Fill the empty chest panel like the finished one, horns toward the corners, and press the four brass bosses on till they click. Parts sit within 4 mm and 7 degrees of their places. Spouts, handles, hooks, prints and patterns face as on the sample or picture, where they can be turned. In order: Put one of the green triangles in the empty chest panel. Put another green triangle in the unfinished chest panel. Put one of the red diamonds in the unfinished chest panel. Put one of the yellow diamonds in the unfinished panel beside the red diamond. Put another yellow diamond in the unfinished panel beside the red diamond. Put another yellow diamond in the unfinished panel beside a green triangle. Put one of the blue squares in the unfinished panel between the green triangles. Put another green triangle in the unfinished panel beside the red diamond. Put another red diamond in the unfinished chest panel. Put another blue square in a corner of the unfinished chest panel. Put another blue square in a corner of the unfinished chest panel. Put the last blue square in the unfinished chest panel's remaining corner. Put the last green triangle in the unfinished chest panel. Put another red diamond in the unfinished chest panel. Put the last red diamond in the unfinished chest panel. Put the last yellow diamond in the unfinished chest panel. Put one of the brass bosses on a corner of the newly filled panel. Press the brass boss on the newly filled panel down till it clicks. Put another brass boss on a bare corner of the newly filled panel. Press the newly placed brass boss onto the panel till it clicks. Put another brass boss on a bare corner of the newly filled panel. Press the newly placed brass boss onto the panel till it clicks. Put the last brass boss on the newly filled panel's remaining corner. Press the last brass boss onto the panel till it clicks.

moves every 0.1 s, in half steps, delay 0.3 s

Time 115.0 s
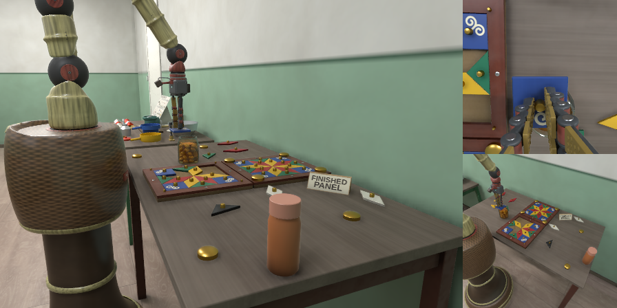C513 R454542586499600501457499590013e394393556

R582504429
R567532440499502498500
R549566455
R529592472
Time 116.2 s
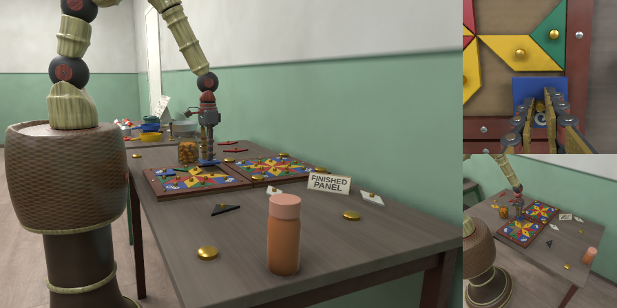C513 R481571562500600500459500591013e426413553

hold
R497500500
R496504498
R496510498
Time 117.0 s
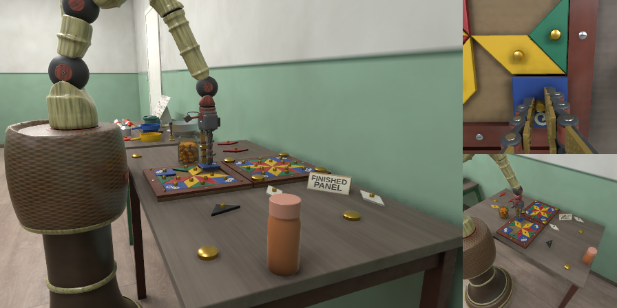C513 R481574562500600500459500591013e428415554

hold
hold
hold
hold
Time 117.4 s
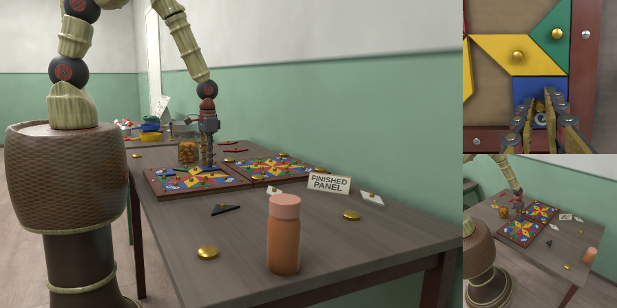C513 R481576562500600500459500591013e429416554

R497494497
R497482497
R499466498502500499513
R498438501
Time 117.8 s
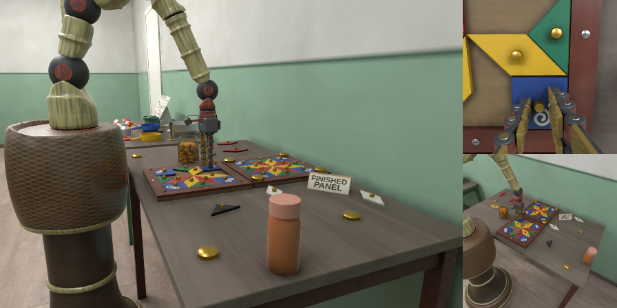C513 R481576562500600500459500591023e429416554

R497414508
R497396521
R495394536
R496406559
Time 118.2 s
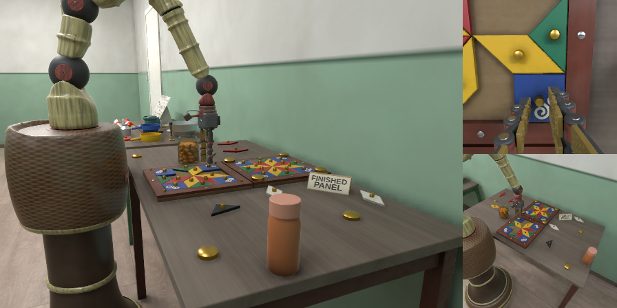C513 R480567563501600501459500591023e421408553

R494424582
R493448599
R491470609
R489488613
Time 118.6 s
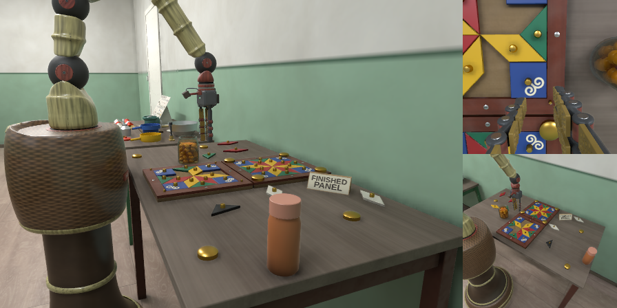C513 R480546575501600500459500591036e410400556

R490496614
R489506613
R489518610
R490540601
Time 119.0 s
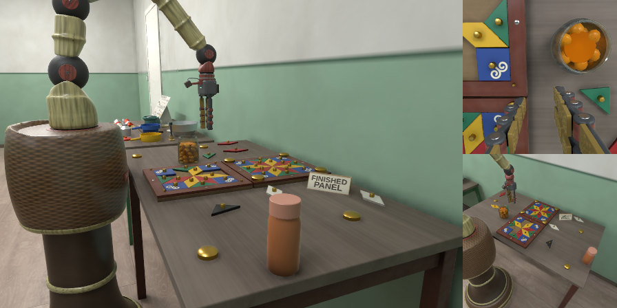C513 R479542595501600500459500591036e409400566

R492562589
R493586565
R495598544
R496594522
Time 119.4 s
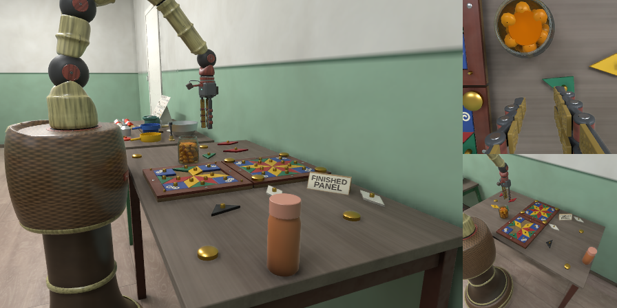C513 R477548617500600500459500591036e414407578

R495580510
R497556503
R496536498
R496516498
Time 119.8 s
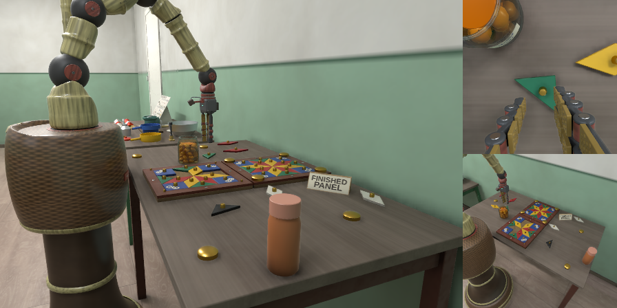C513 R477569626500600500459500591036e422419587

hold
hold
hold
hold
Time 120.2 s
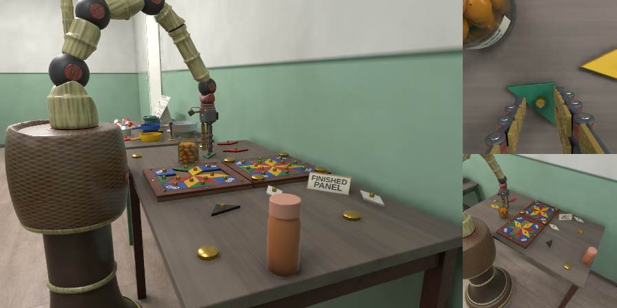C513 R476575626500600501459500591036e424422588

R502504499
R504512499500500500482
R502516499
R500512497
R497504497
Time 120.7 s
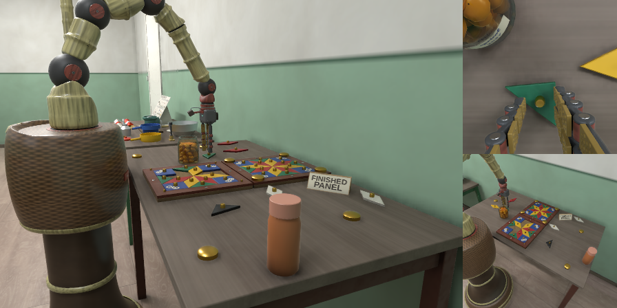C513 R477576626500600501459500591036e425423589

hold
hold
R499498498500500500466
R499498498
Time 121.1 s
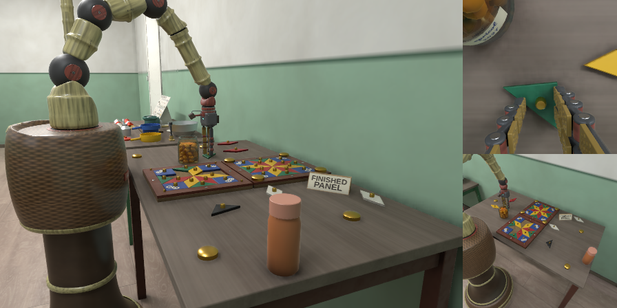C513 R477578626500600501459500591034e426425589

hold
hold
hold
hold
